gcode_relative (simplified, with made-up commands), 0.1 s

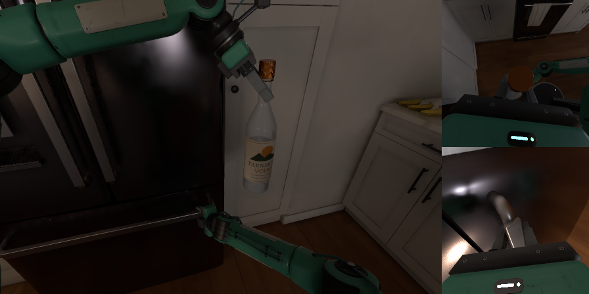R 677 287 648, 54 69 -47, -42 -26 -87, 33. L 589 61 1212, 13 -63 -76, -98 -20 -1, 28. Base. Head 17 32. Camera 140 27 1344, 81 25 -52, 29 -96 0

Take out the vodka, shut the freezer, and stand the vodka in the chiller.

T1 G91 G1 X0.3 Y0.1 Z-0.4 A0.0 B0.0 C0.0 S0.0
T2 G91 G1 X0.4 Y0.2 Z-0.2 A0.0 B0.0 C0.0 S0.1
